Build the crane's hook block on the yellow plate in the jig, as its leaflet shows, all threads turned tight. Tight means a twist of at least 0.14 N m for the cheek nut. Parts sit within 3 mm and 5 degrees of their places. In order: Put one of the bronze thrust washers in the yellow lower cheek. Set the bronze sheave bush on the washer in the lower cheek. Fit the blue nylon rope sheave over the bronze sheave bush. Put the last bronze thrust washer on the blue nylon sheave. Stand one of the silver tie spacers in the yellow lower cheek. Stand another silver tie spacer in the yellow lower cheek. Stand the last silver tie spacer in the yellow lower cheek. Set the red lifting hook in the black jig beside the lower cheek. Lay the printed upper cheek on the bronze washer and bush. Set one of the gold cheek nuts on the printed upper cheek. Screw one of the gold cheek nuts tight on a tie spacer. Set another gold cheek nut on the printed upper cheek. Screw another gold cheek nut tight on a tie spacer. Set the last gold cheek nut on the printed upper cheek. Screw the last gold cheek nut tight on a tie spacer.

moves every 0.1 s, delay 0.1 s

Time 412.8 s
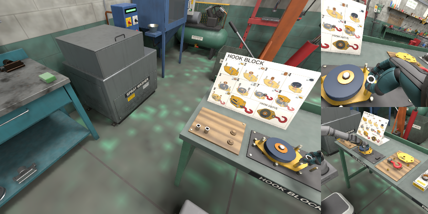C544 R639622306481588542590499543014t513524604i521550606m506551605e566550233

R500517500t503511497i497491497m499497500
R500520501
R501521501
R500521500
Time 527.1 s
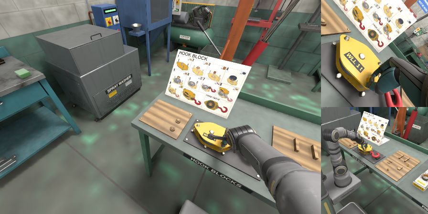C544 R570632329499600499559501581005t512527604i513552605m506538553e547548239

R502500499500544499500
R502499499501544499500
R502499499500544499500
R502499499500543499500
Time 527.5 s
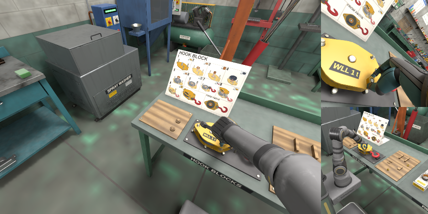C544 R570632329499600500590501544005t509526604i513551605m506538553e559550247

R502499499499540499500t509533483m500500499
R501499499500535500500
R501499498500531500500
R501499498500526500500
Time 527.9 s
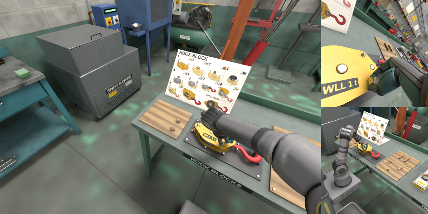C544 R571632329500600501600500502005t506526603i514550605m506538553e566555257

R500499498499523500500t514533483i507468481
R500499498499520500500
R500499498499518501500
R500499498500516501500t516533483i506469482
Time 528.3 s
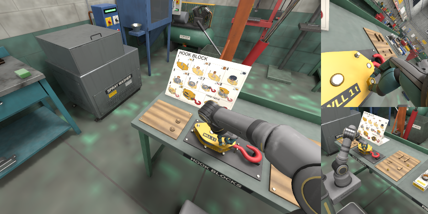C544 R571632329500600500597500476004t505526603i514549605m506538552e568558263

R499499498500514501500
R499499498500511500500t518534482e504506508
hold
hold
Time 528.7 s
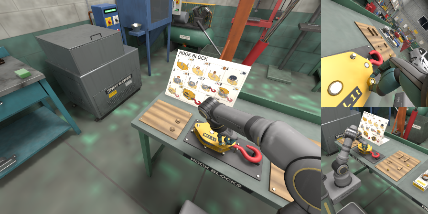C544 R571632329501600500592500462004t504527603i515549605m506538552e568560266

Rt520534482
R499499498500501501500
hold
Rt515528488i503475487
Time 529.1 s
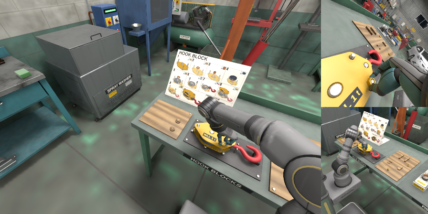C544 R571632329501600500592499460004t505526603i515549605m506538552e569560266

Rt506510498i500491497
Rt500499500i500501500
Rt500499500
Rt501498500i500501500
Rt501498500i500501500
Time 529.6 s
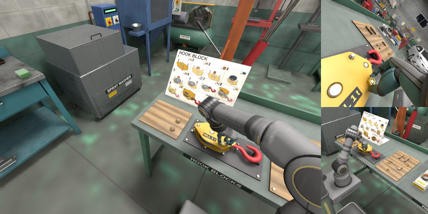C544 R571632329501600500592500460008t504524603i515552606m506538552e569560266

Rt502495500i499504499m500500502
Rt504493500i498509499m500499505
Rt506495501i498510499m500498506
Rt505497501i498506500m500499506
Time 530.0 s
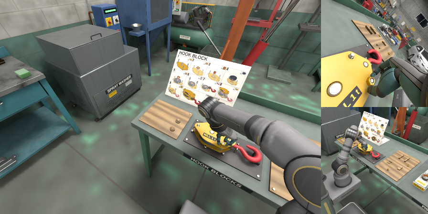C544 R570632329500600500592500460014t506520603i514556605m506537555e569560266

Rt504500501i499501500m500500505
hold
hold
Rt501500500
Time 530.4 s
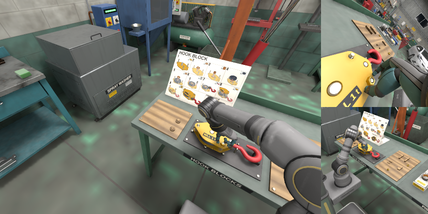C544 R570632329500600500592500460018t512518605i513561605m506536562e569560266

R501498500500499500500
R503488500500494500500
R509479498500488500500
R527479494500484501500
R546485489500483500500
